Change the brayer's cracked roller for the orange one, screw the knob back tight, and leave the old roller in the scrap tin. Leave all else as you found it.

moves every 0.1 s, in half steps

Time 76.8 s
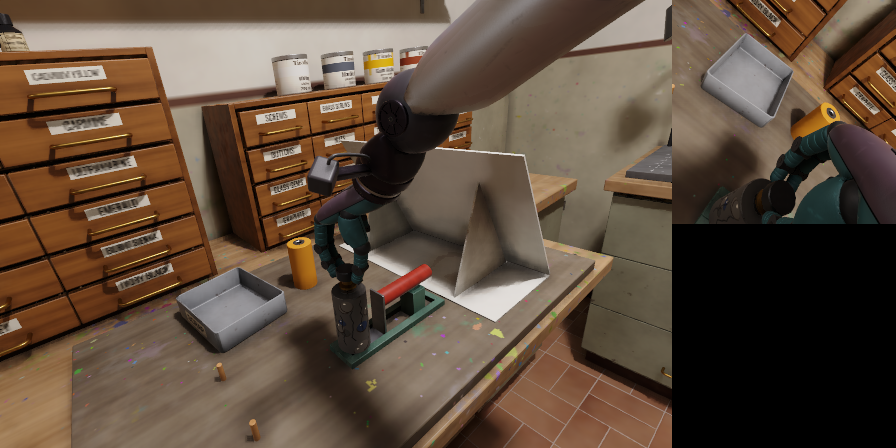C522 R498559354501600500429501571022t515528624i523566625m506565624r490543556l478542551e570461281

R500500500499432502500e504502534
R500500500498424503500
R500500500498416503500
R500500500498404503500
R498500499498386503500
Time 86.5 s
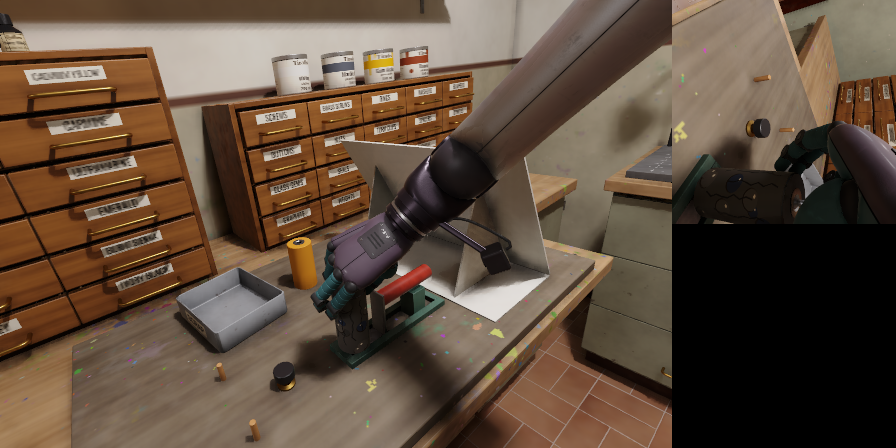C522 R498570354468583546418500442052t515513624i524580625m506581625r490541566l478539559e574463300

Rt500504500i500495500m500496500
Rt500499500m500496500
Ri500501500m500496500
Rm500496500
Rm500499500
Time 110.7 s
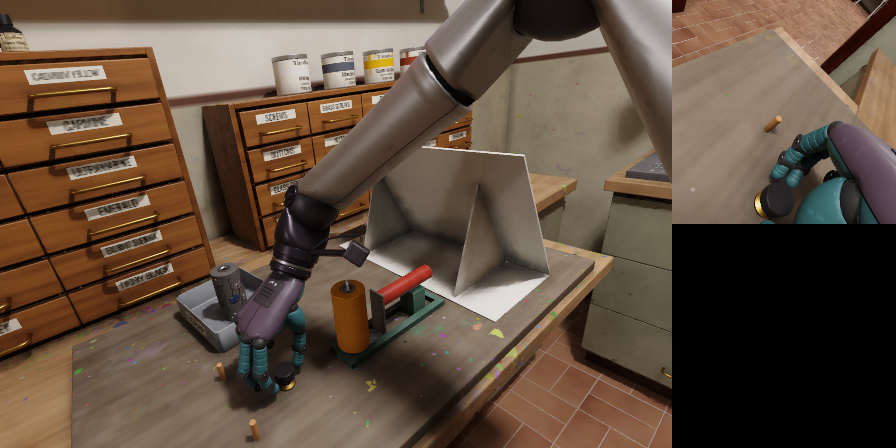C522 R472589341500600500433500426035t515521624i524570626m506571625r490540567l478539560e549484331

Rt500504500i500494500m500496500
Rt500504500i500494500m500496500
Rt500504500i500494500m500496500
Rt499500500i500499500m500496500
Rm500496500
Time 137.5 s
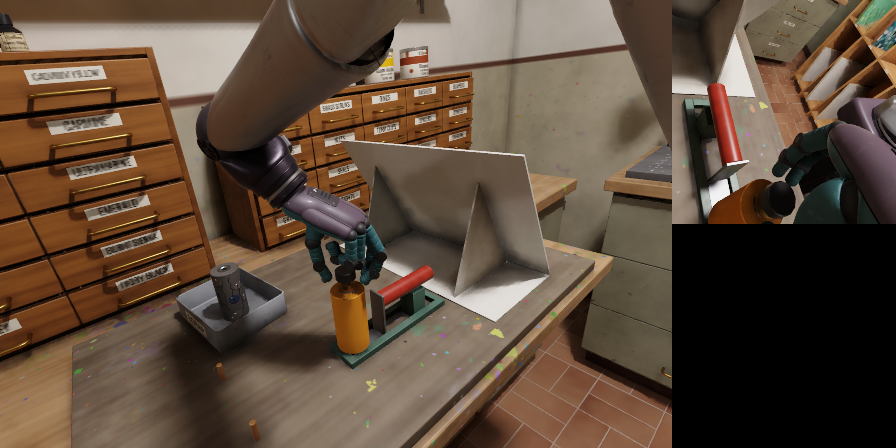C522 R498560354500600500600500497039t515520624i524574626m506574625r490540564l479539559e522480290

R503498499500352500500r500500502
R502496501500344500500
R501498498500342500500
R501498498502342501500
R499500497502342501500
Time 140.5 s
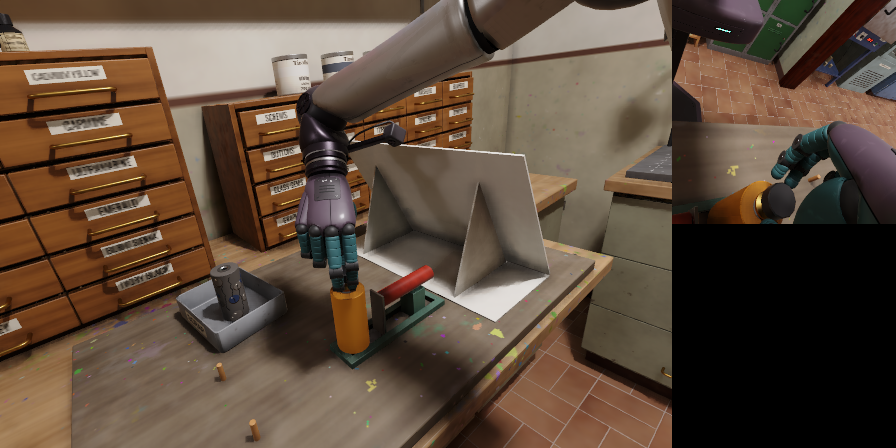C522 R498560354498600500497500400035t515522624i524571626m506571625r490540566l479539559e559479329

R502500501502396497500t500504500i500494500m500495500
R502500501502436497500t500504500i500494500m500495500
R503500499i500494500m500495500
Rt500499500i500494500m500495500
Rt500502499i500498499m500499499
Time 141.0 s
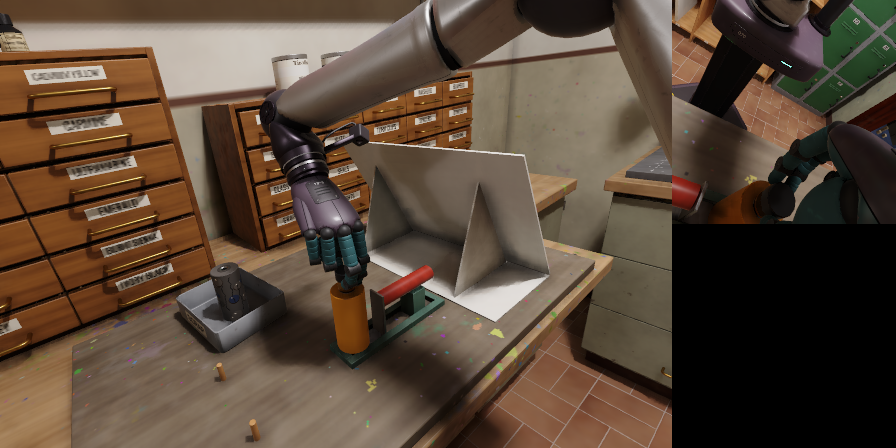C522 R498560354500600500542500409025t515524625i524564626m506564626r490540566l479539559e553483332

Rt500510498i499496498m500497498r500500499l500500499
Rt501518496i499495498m500495498r500500497l500500497
Rt501518495i498492497m500493497l501500497
R503498499500504500500i499491497m499492497r500500497
R503500499500520500500r500500497l501501498
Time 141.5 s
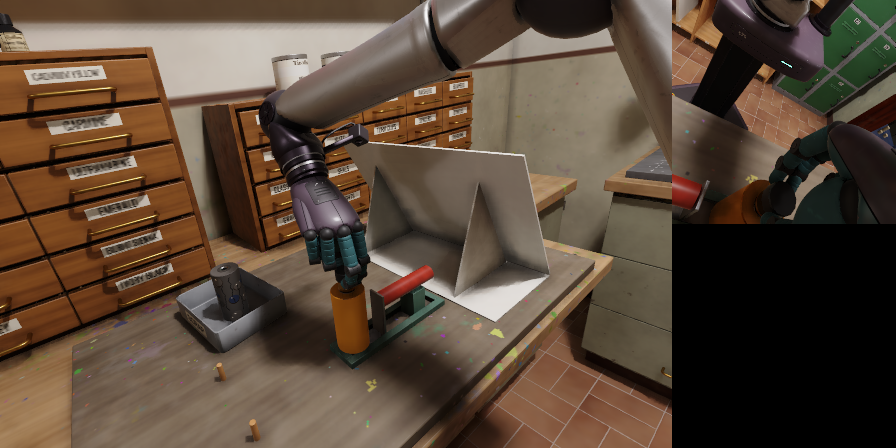C522 R498560355500600500542500409023t516527624i524564625m506564625r490540563l479539557e553484332

R503498499500546500500i499491498l500500498
R503498499500584500500t501517496r500500497l500500498
R501498498500618500500r500500497l500500498
R501498498500642500500e560448449
R501498498499652502500m500492497r500501498l500501498
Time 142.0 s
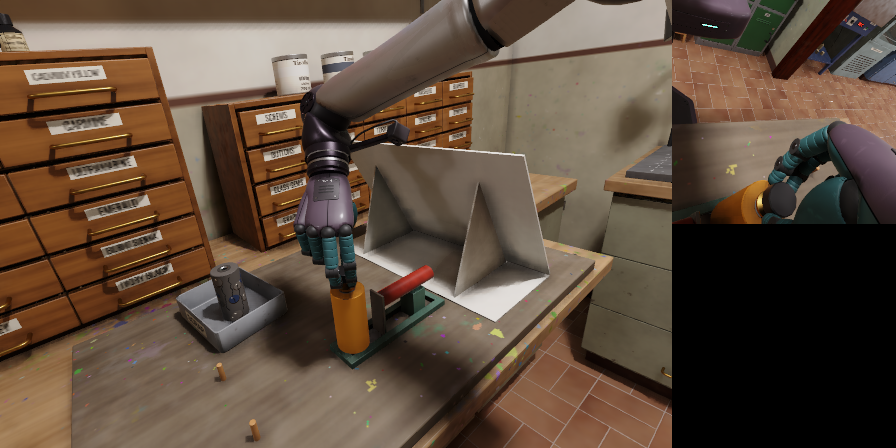C522 R498560354501600501479501402022t514527624i524563625m506564625r490540559l479540553e560479329

R503498499499656502500
R503498499499656502500
R503498499499656502500r499501499l500501499
R503500499502656501500
R504500501502656501500
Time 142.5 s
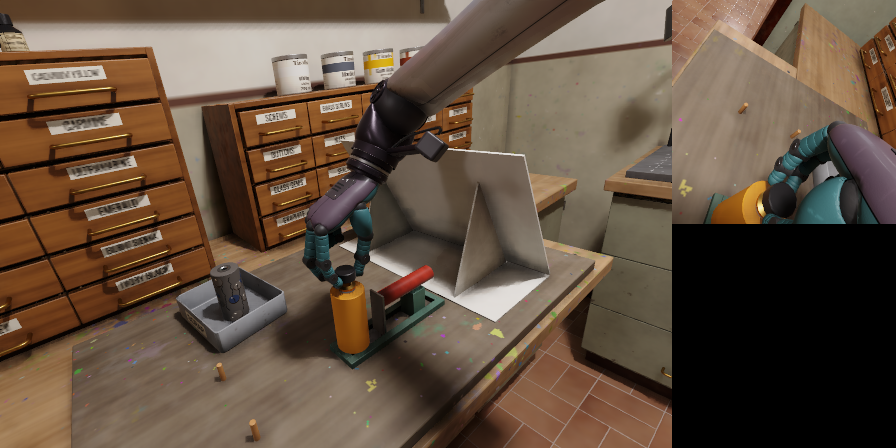C522 R497560354501600499405501469022t514527624i524563625m506564625r490542557l478542552e570467309

R504498501502650501500t503518495r500501499
R504498501502630501500
R506500499502608501500
R506500499502592501500
R506500499503582499500e494494443
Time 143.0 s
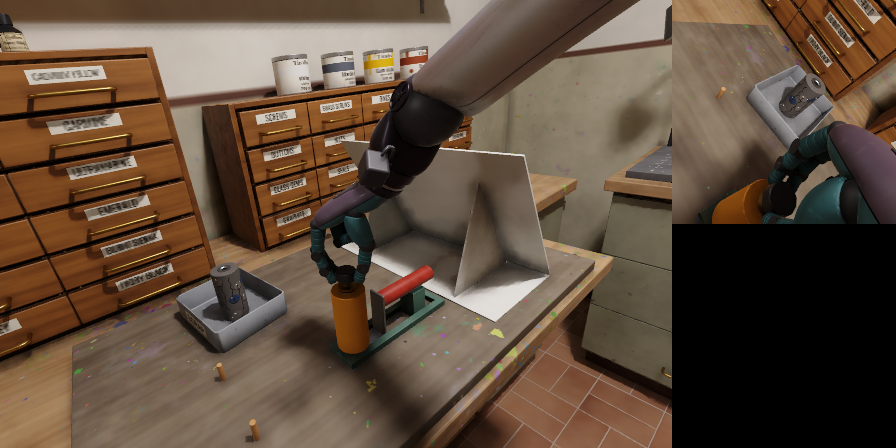C522 R498560354500600499412501548022t514527624i524564626m506565625r490542556l478542551e571461289

R503500499503572499500
R501500498503566499500
R501500498502564501500
R503500499502562501500e485500478
R503500499502566501500
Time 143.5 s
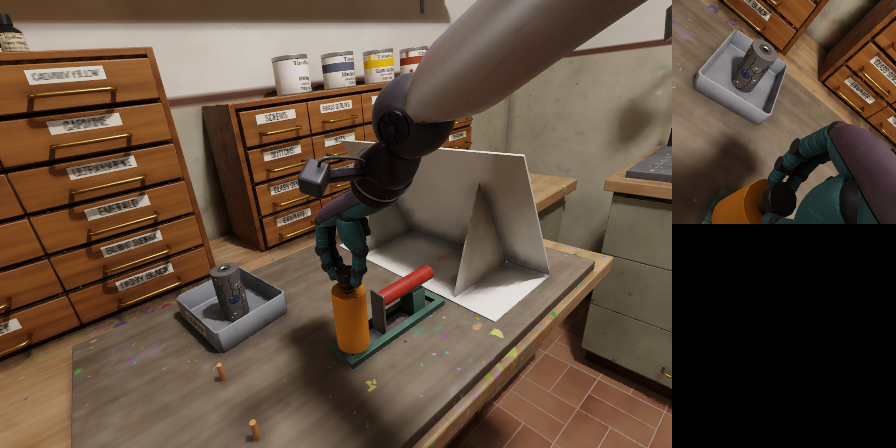C522 R498560354499600499441500581022t514527624i524564626m506565625r490542556l478542551e570461282

R503500499501574498500t503517495i498491497r500501499e468502483
R502498501501584498500
R501498503502592497500
R501498503502608497500
R502498501502628497500
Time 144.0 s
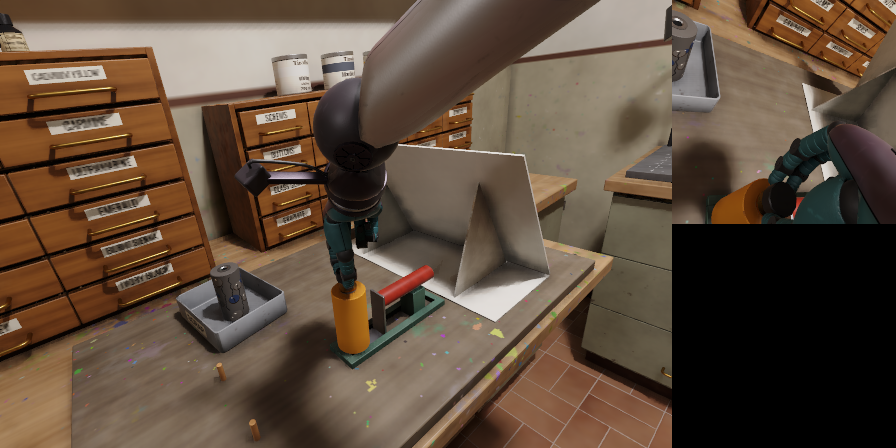C522 R498560354499600499497501600022t515527624i524564625m506564625r490543556l478542551e563461280

R502498501502644497500
R503498499504652498500
R501498498501654498500
R502498497501656498500
R502498497498656499500
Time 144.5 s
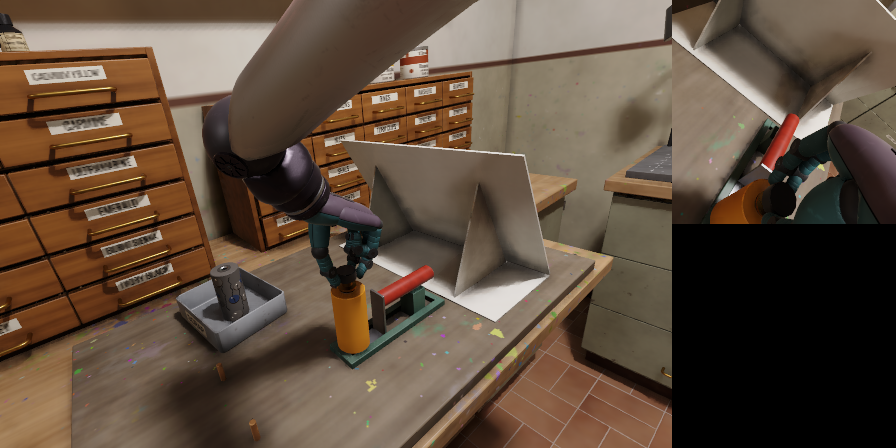C522 R498560355499600500583501556022t515527624i524564625m506564625r490543556l478542551e539469283

R502498497498656499500
R501498498498646499500
R501498498498634499500t503514496i498492498m500494498
R501498498498604499500t501505499i499497499m500498499
R501498498497572501500t500499500i500501500m500501500
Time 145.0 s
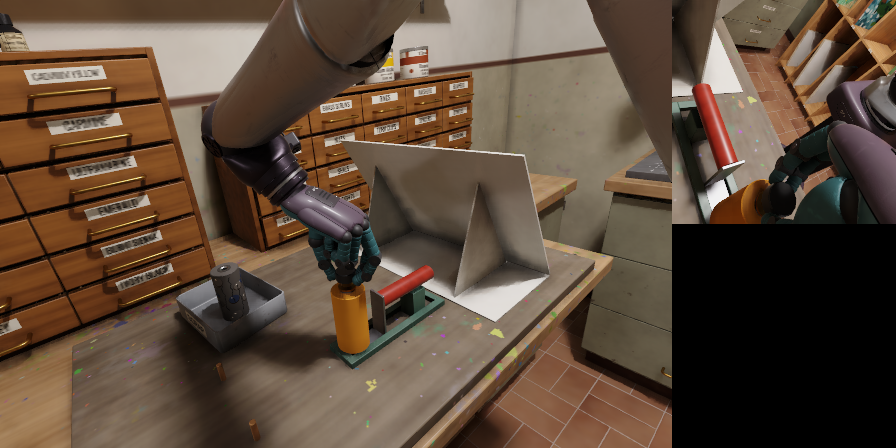C522 R498560355500600501595500470024t515526624i524564626m506565625r490543556l478542551e523480293

R501498498497540501500t500497500i500503500m500503500
Rt500495500i500504500m500505500
Rt500493500i500509500m500508500r500499502l500499503
Rt500495500m500506500r500498506
R503498499500502500500t500498500i500505500r500498504l501498506
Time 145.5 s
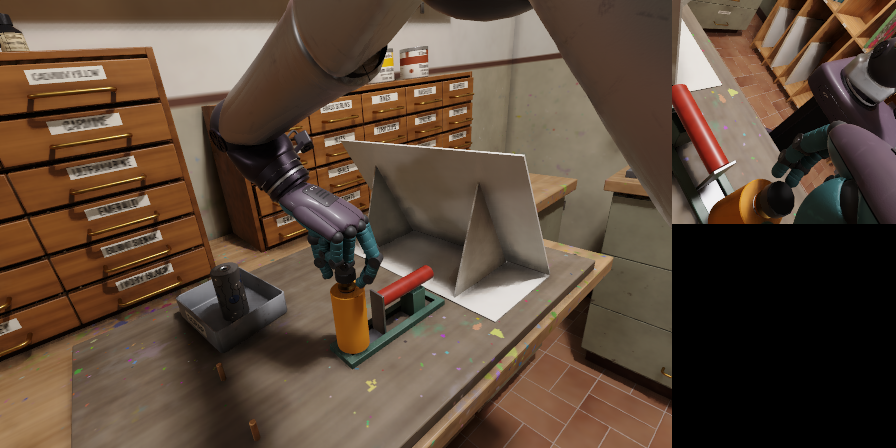C522 R498560354500600500591500458040t515519624i524574626m506573625r490541559l478541554e521482296

Ri500501500r500497504
Rr500498504l500500503
R503500499500496500500l500500502
R504500501500476500500l500500502
R504500501500446500500r500501502
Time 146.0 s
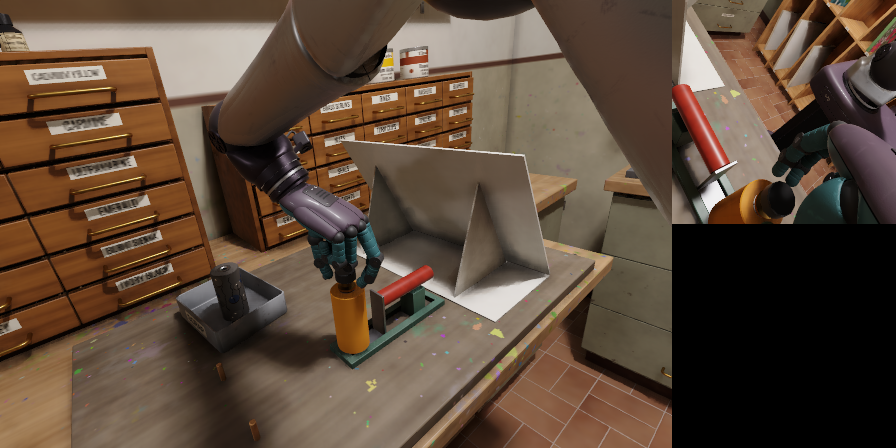C522 R498560354500600500592500460040t515520624i524574626m506574625r490539564l478540559e521482296

R503500499500410500500
R503500499500378500500
R503498499500358500500
R503498499500348500500
R501498498500344500500
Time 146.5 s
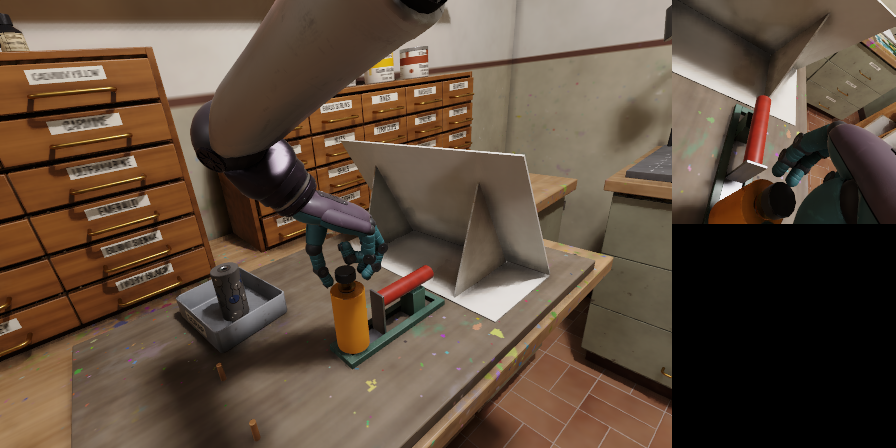C522 R498560355500600500590501543040t515520624i524574626m506574625r490540566l478539559e531473286

R501498498500344500500
R501498498502342501500
R501498498502344501500
R501498496502350501500
R501498496502360501500
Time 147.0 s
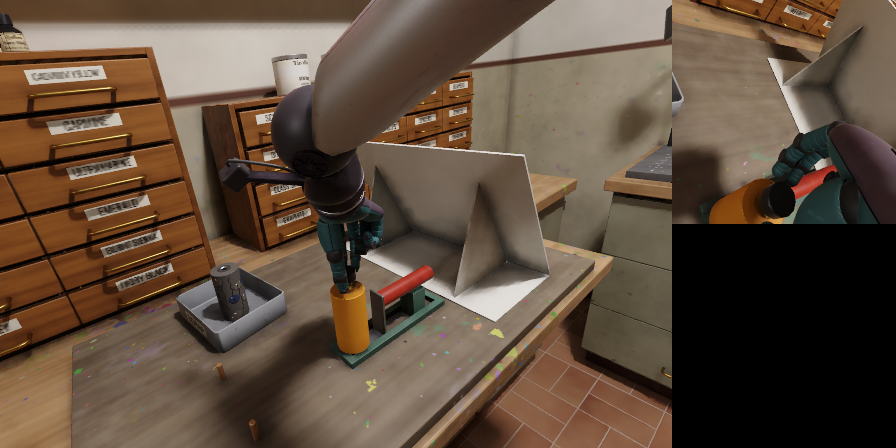C522 R498560355500600498510501600040t515520624i524574626m506574625r490540566l478539559e555463281

R502498494502376501500
R504498498503398502500
R504498501503418502500
R503498502502430504500e534496510
R503496502501436503500
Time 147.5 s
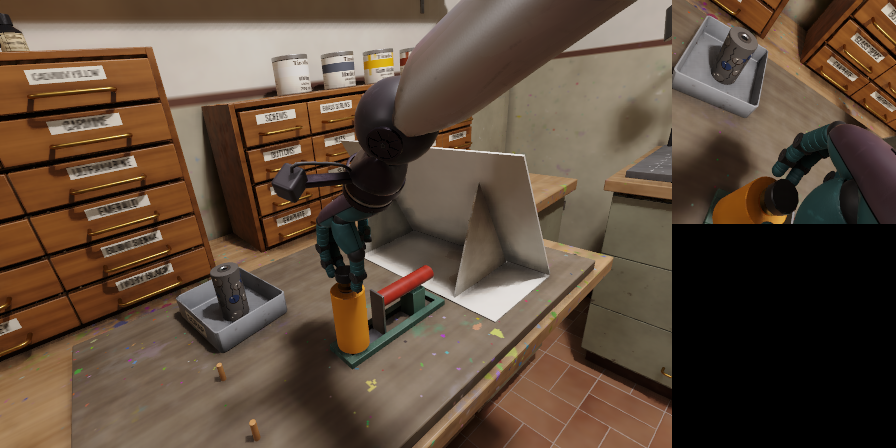C522 R498560354501600499452501588040t515520624i524574626m506574625r490540566l478539559e568461281

R503496502502438501500
R503496502502436501500
R502498501502436501500e514502526
R502498501501436503500
R502498501501436503500
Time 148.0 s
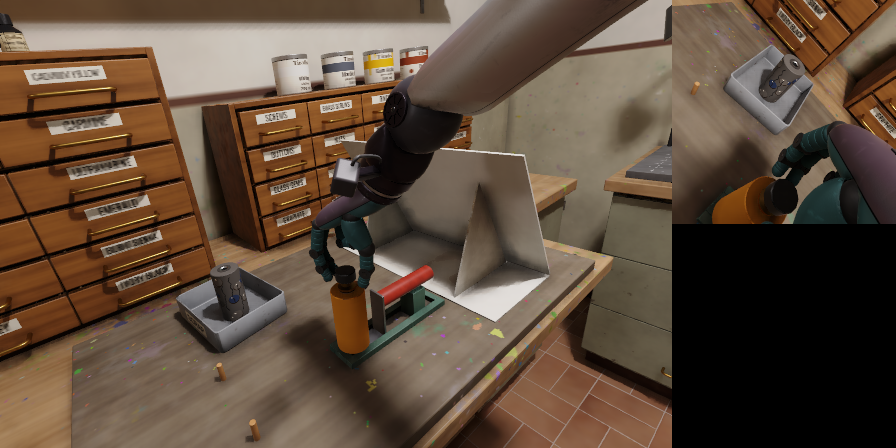C522 R498560354501600499418501558040t515520624i524574626m506574625r490540566l478539559e570461285

R502496501501424503500
R500496500501404503500e504510567
R500496500501384503500
R501496503501368503500
R502498501498356503500
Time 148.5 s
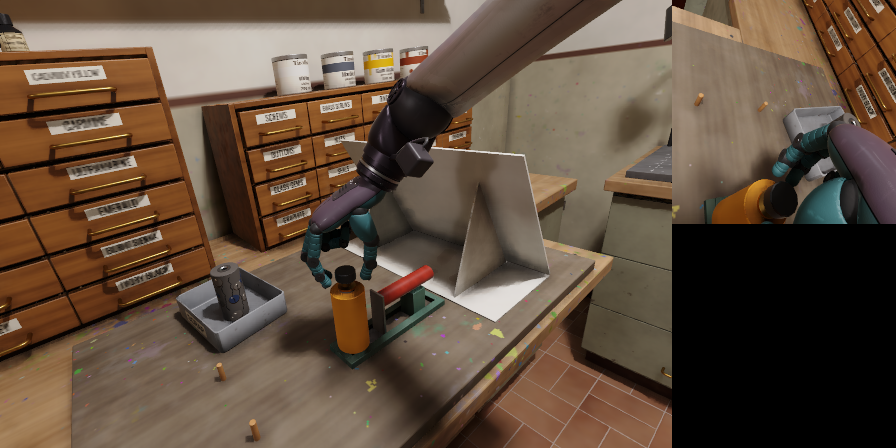C522 R497560354501600501400501492040t515520624i524574626m506574625r490540566l478539559e571463297

R502498501499348502500
R504500501499344502500
R506500502500344500500
R506502502498344499500
R504502501499344497500
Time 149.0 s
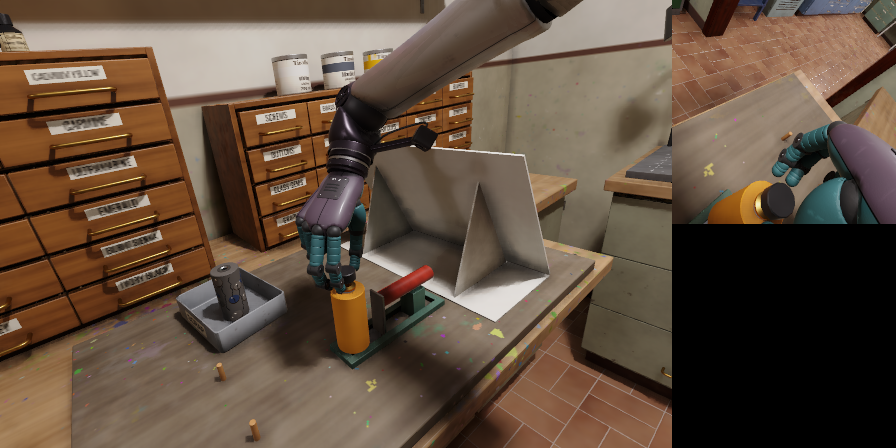C522 R497560354499600501447500416040t515520624i524574626m506574625r490540566l478539559e566473321

R504502501499346497500t500505500i500494500m500495500
R504500501499354497500
R504500501499372497500t500505500i500494500m500495500
R503500499501412496500t500504500i500494500m500495500
Rt500504500i500494500m500495500
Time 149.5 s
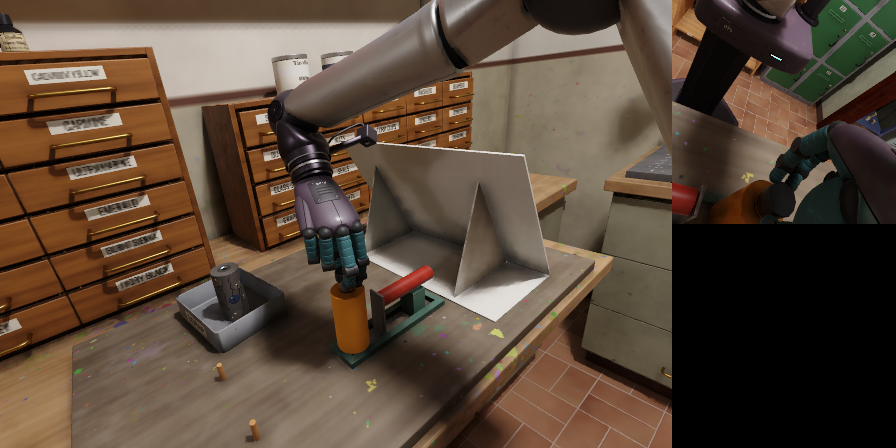C522 R498560355499600499537500407027t515525624i524566626m506567625r490540566l478539559e555483332

R502500501502480497500t500499500i500494500m500495500
R501500498501492498500i500498500m500495500
Rt500506499i499496499m500499499
Rt500515497i499495498m500498498r500501498l500500498
R503500499500504500500t500516496i499495498m500498498r500500497l501500497
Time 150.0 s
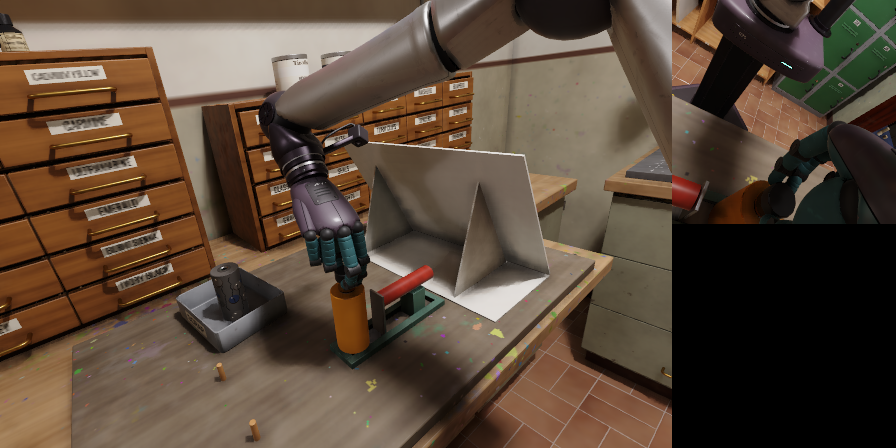C522 R498560354500600500542500409024t516525624i524564626m506564625r490540565l478540559e553484332

R503500499500520500500i499493498m500496499
R503500499500542500500t500513497i499492498m500494499r500500497l501501498
R503500499502580501500i498491498m500494498r500500497l501500498
R503500499502614501500t502513497m500493498l500500498
R503498499500640500500t503514497r500500497l500500498e559448450
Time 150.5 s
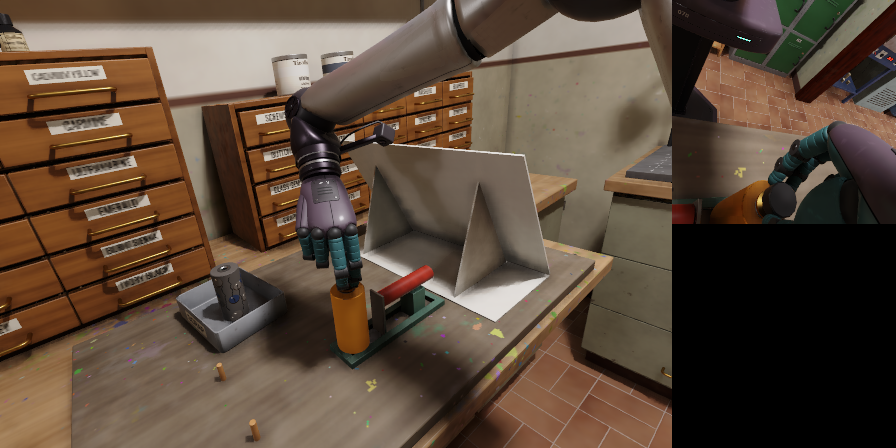C522 R498560354500600501501501400023t514526624i524563626m506564625r490540560l479540555e557481331

R503498499500652500500t503516496i499491497m500493497l500500498
R502498501499656502500t503518495r500501497l500501498
R502498501499656502500l500501498
R503498502499656502500t504519495i498491497
R504498501500658500500m499493497r499501499l500501499
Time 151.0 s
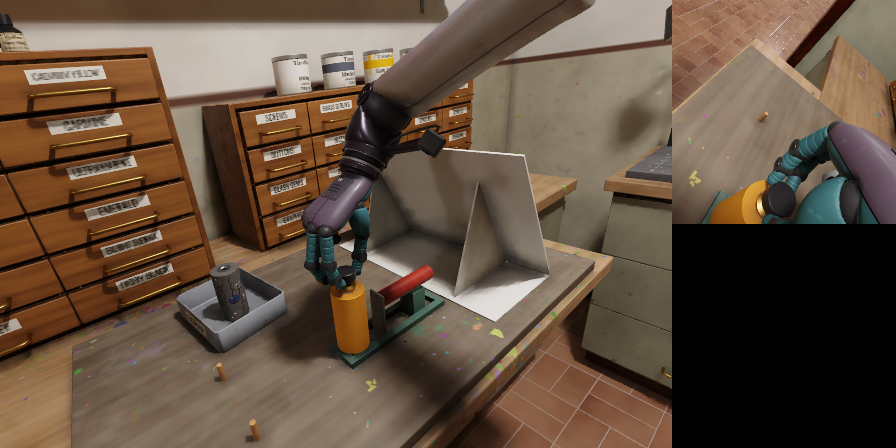C522 R497560354501600500415500448022t514526624i525563626m507564625r491541557l479541552e568469315

R504498501502658501500
R506498499502652501500
R506498499502632501500t504518495r500502499l500500499
R506498499502610501500
R504500501502592501500
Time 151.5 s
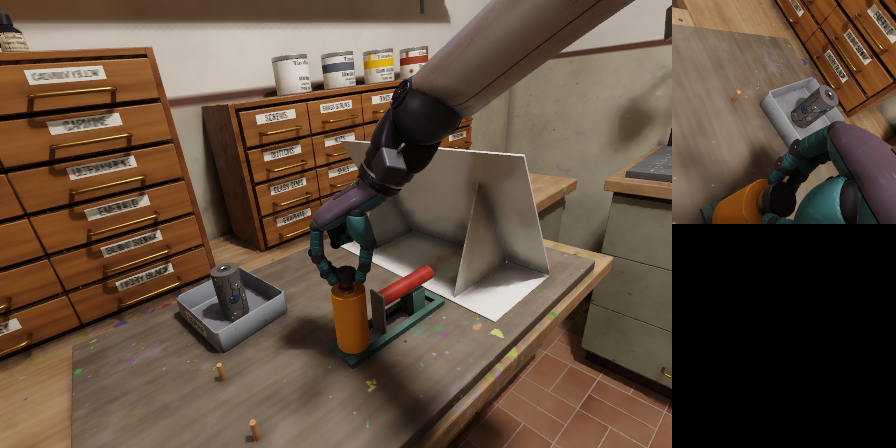C522 R498560354501600499407501536022t515527624i524564626m506564625r490543556l478542551e571462292

R504500501503582499500e495492442
R503498499503574499500
R501498498502570501500
R501498498502566501500
R501498498502564501500e485500476
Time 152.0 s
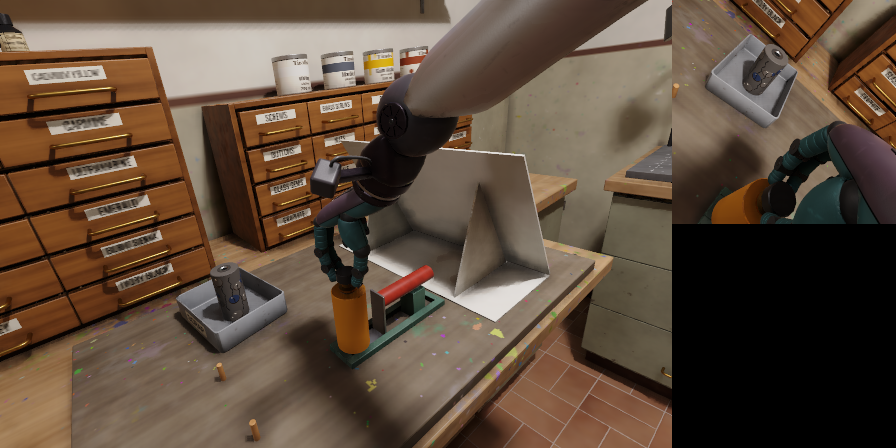C522 R498560354500600499434501575022t516527624i524564626m506564625r490543556l478542551e570461283

R501498498502566501500
R502498501502574501500
R502498501502584501500e460504488
R501498503503590499500
R501498503501608498500
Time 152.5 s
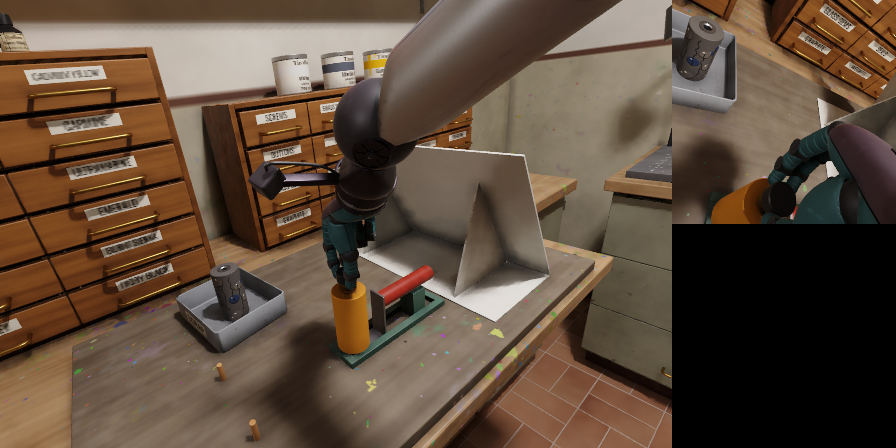C522 R498560354500600499479501598022t515527624i524564626m506564625r490543556l478542551e565461280

R502498501501628498500
R502498501501644498500
R503498499503652499500
R501498498501656498500
R502498497501656498500
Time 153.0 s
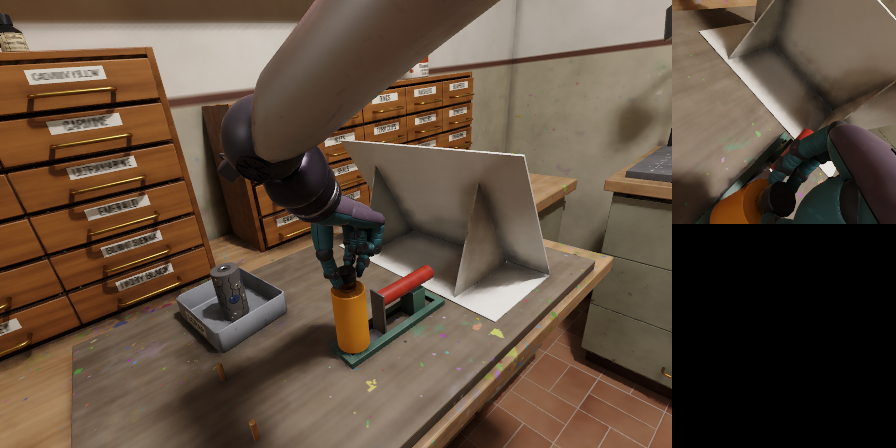C522 R498560355499600500568500573022t515527624i524564626m506564625r490543556l478542551e544466281

R502498497498656499500
R502498497498656499500
R499498497497650501500
R499498497497638501500t502515496i498491497m500494498
R499498497497608501500t501506499i499496499m500497499
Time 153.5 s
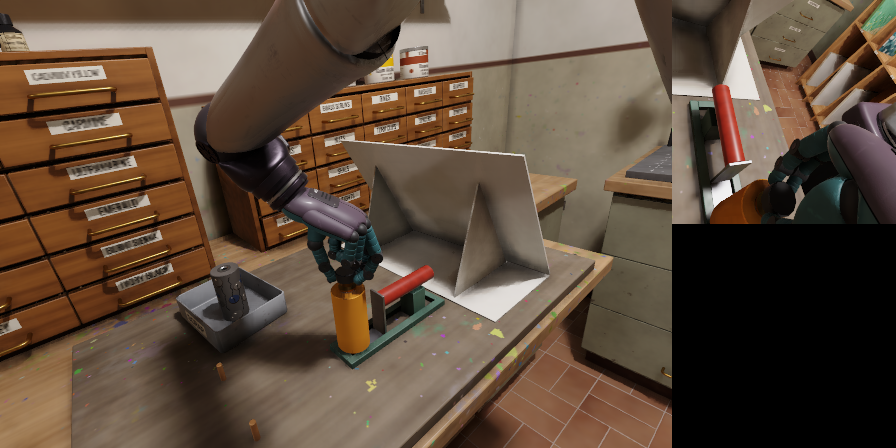C522 R498560355500600501599500483022t515527624i524564626m506564625r490543556l478542551e524479290

R501498498497576501500t500499500i500501500m500501500
R501498498497544501500t500497500i500503500m500503500
Rt500496500i500505500m500505500
Rt500493500i500510500m500508500r500498504l500499503
Rt500495500i500508500r500499503
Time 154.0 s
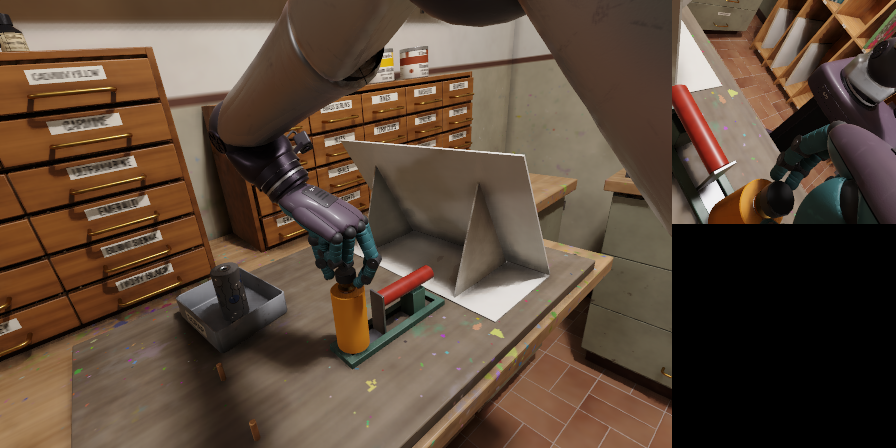C522 R498560354501600500591500458033t515522624i524570626m506570625r490543557l478541551e520483295

Rt500498500i500504500r500498507l501498506
Rr500500504l501499504
R503498499499498502500r500500504l500500503
R504500501499478502500r500500502l500500502
R504500501499450502500r500500502
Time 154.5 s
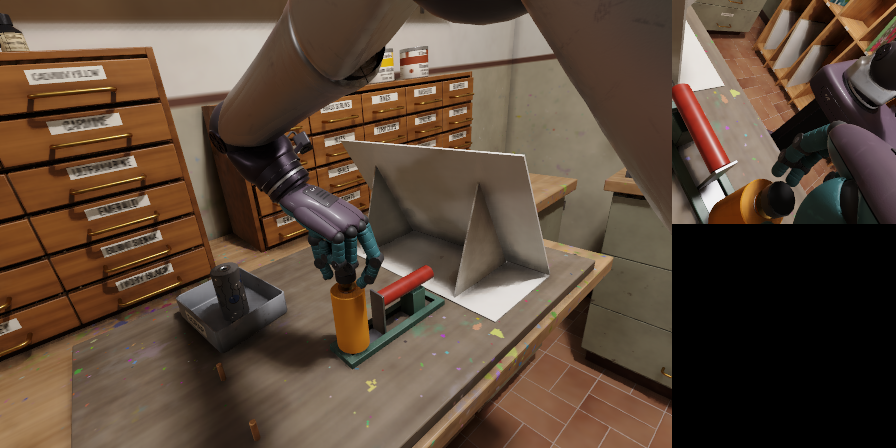C522 R498560355500600500593500463039t515520624i524574626m506574625r490541564l478540558e520482295

R503500499502416501500
R503498499502386501500r500499501l501500501
R503498499502366501500r500499501
R503498499501356498500l500500501
R501498498501352498500r500500501
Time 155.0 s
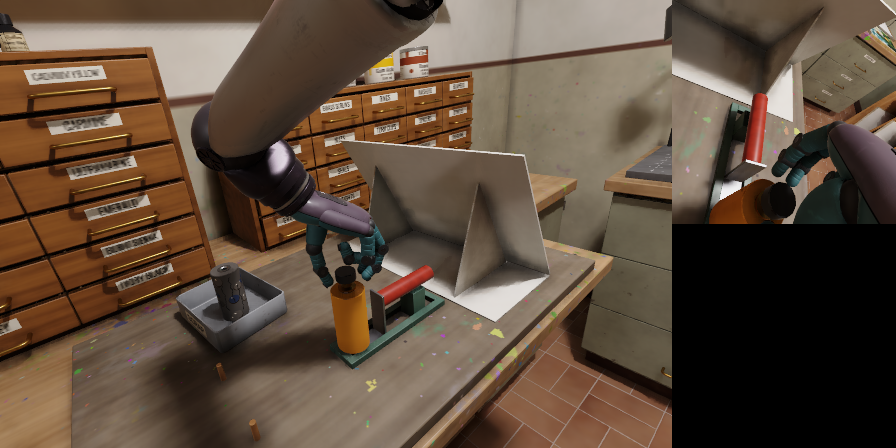C522 R498560355499600500592501539039t515520624i524574626m506574625r490540565l479539559e530474286

R501498498501352498500r500500501
R501498498500352500500
R501498498500350500500
R502500497502350501500
R501500496502352501500
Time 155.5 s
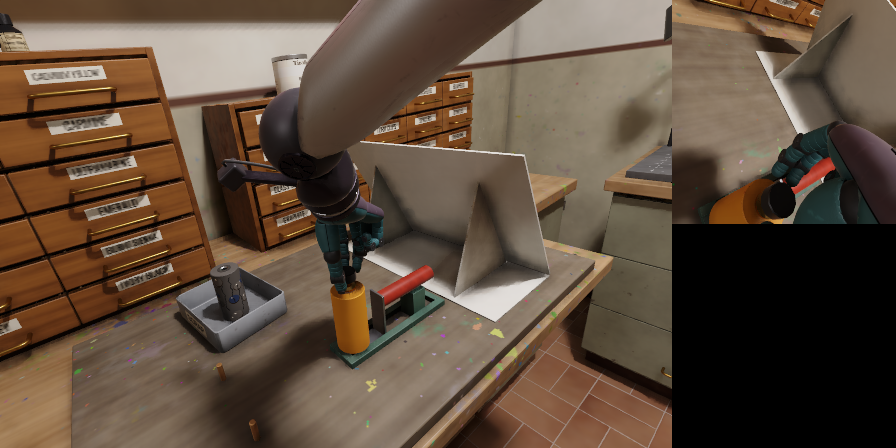C522 R498560355500600499528501596039t515520624i524574626m506574625r490540566l478539559e552464281

R503498495502370501500
R502498497502392501500
R503496499502412504500
R503496499502422504500e541496510
R503496502502428504500
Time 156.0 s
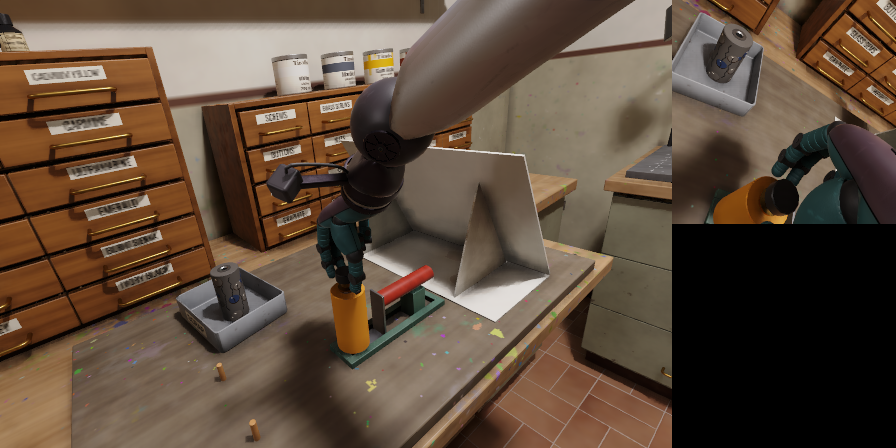C522 R497561354501600499451501587039t515520624i524574626m506574625r490540566l478539559e567461281

R505496503502432501500
R503496502502434501500e518500519
R503496502502436501500
R502498501501434503500e514502533
R502498501501426503500
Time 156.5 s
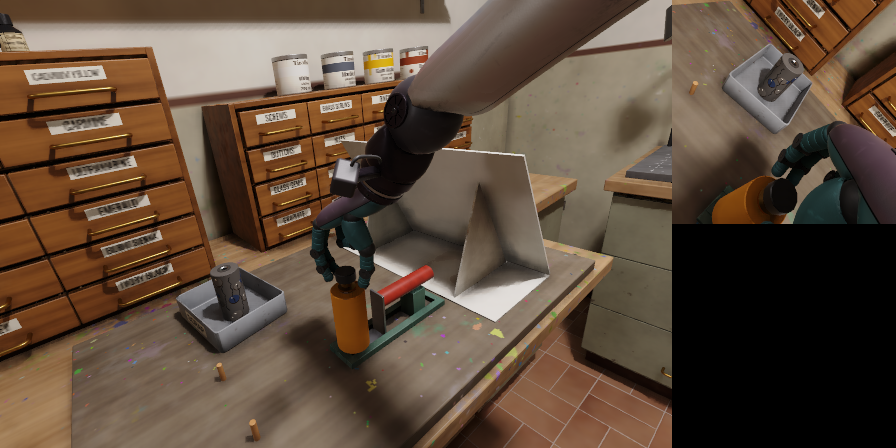C522 R498561354501600499419501558039t515520624i524574626m506574625r490540566l478539559e570461285

R500498500501416503500
R499496502501404503500
R499496502501388503500
R499496502501372503500e495526609
R502498501499360502500
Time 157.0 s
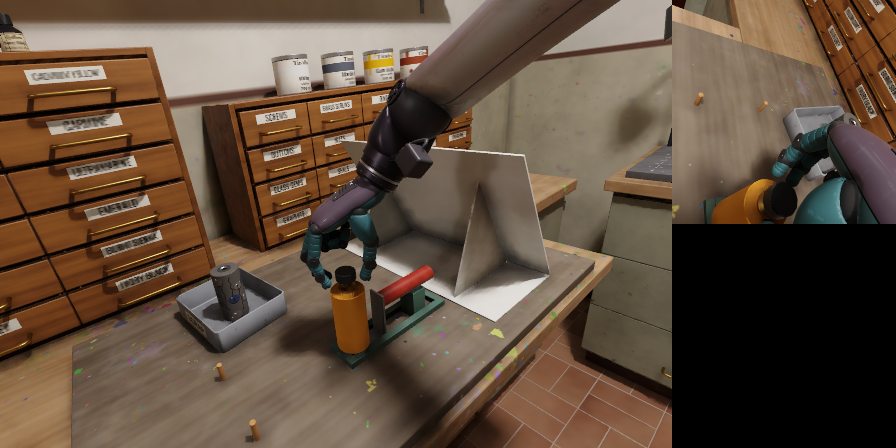C522 R497560354501600501400501492039t515520624i524574626m506574625r490540566l478539559e570463297

R504498501499354502500
R506500502499352502500
R506500502497352501500t500505500i499493499m500496500
R504502501498360499500
R504502501498372499500t500505500i500494500m500496500
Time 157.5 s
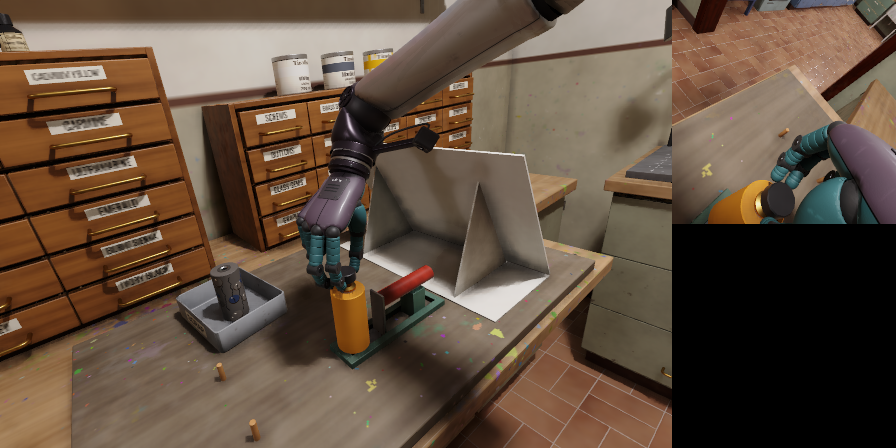C522 R497560355499600500450500414030t515524624i523568625m506570625r490540566l478539559e566473321

R504502501499410497500t500505500i500496500m500496500
R504500501499448497500t500499500i500496500m500496500
Rt500499500i500495500m500496500
Ri500499500m500496500
Ri500501500m500496500
